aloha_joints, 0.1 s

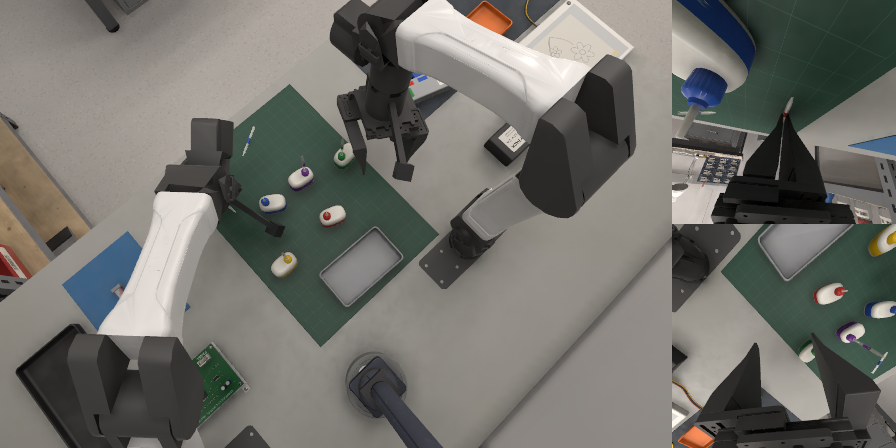R joints 0 -2 110 79 80 28, 252 -250 918, -13 17 -98, 48 87 9, 68. L joints 45 38 79 43 114 49, 430 -13 816, 50 7 -86, -14 99 0, 4. Camera 125 -22 1556, 16 -15 -97, -68 -73 0
[0.781, 0.667, 1.376, 0.757, 1.984, 0.847, 0.05, 0.005, -0.033, 1.923, 1.387, 1.398, 0.488, 0.91]

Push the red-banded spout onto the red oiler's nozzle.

[0.781, 0.667, 1.376, 0.757, 1.984, 0.847, 0.00, 0.125, -0.046, 1.954, 1.358, 1.473, 0.278, 0.91]
